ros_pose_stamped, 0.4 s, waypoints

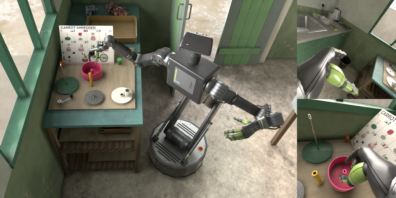R 301 -683 178, 40 8 -91, 19 -98 0, 21, tips 15 22 124, 16 72 125, 6 44 74, -10 40 66, -21 39 60. L 230 414 377, 12 -86 -50, -99 -14 1, 96, tips 15 12 123, 21 -106 124, 4 -106 125, -13 -107 122, -28 -104 102. Base. Camera 1164 634 1575, -49 -42 -77, -68 73 3
right_pose: {position: {x: 0.3007, y: -0.6835, z: 0.1780}, orientation: {x: -0.973, y: -0.094, z: -0.209, w: 0.022}}
right_gripper: {position: 0.0213}
right_thumb: {thumb_x: 0.0151, thumb_y: 0.0218, thumb_z: 0.1242}
right_index: {index_x: 0.0155, index_y: 0.0723, index_z: 0.1252}
right_middle: {middle_x: 0.0063, middle_y: 0.0438, middle_z: 0.0741}
right_ring: {ring_x: -0.0098, ring_y: 0.0404, ring_z: 0.0660}
right_little: {little_x: -0.0211, little_y: 0.0390, little_z: 0.0596}
left_pose: {position: {x: 0.2304, y: 0.4143, z: 0.3773}, orientation: {x: 0.655, y: -0.566, z: 0.375, w: 0.331}}
left_gripper: {position: 0.0960}
left_thumb: {thumb_x: 0.0150, thumb_y: 0.0120, thumb_z: 0.1231}
left_index: {index_x: 0.0211, index_y: -0.1057, index_z: 0.1242}
left_middle: {middle_x: 0.0040, middle_y: -0.1062, middle_z: 0.1253}
left_ring: {ring_x: -0.0126, ring_y: -0.1069, ring_z: 0.1215}
left_little: {little_x: -0.0281, little_y: -0.1044, little_z: 0.1022}
base: {forward: 0.0000, left: 0.0000, turn_left: 0.000}

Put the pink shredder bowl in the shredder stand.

right_pose: {position: {x: 0.2690, y: -0.7192, z: 0.1345}, orientation: {x: -0.978, y: -0.073, z: -0.196, w: 0.014}}
right_gripper: {position: 0.0215}
right_thumb: {thumb_x: 0.0152, thumb_y: 0.0215, thumb_z: 0.1243}
right_index: {index_x: 0.0154, index_y: 0.0724, index_z: 0.1252}
right_middle: {middle_x: 0.0065, middle_y: 0.0437, middle_z: 0.0749}
right_ring: {ring_x: -0.0098, ring_y: 0.0404, ring_z: 0.0666}
right_little: {little_x: -0.0208, little_y: 0.0386, little_z: 0.0601}
left_pose: {position: {x: 0.2300, y: 0.4142, z: 0.3776}, orientation: {x: 0.655, y: -0.566, z: 0.375, w: 0.331}}
base: {forward: -0.0001, left: -0.0002, turn_left: 0.000}
